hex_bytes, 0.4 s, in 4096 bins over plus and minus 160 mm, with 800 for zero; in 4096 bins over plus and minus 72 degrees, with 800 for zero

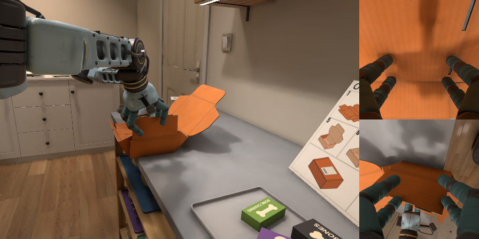R -81 204 655, 16 86 49, -86 36 -35, 52, tips 18 -34 131, 19 34 131, -19 43 131, -19 -35 131. L -109 313 886, 22 97 9, -37 0 93, 74, tips 18 46 130, 19 -45 130, -19 -44 132, -19 44 132. Base. Camera 335, 1 28 96, 100 -3 0

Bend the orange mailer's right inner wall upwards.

87F8347937CC86681E89B8008008008008008008007AF8008008008007FF805801800800800573800800800800800800800800800800800800800800800
